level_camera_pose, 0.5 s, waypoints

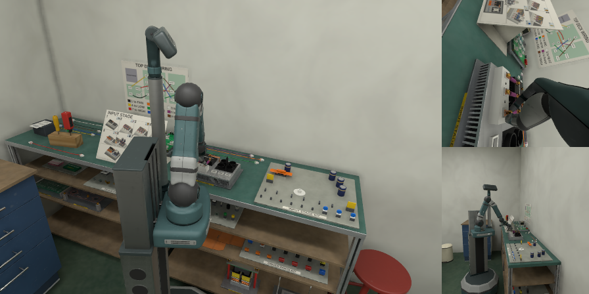R -59 768 1315, 42 87 28, -45 -7 89, 0, tips 14 35 124, 16 57 126, 6 44 70. Base. Camera 867, 2 45 89, 100 -4 0
R485692579542587528455493589000t500500500i500500500m500500500 B500500500

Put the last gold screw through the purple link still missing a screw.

R485693579542587528455493589000t500503499i501496499
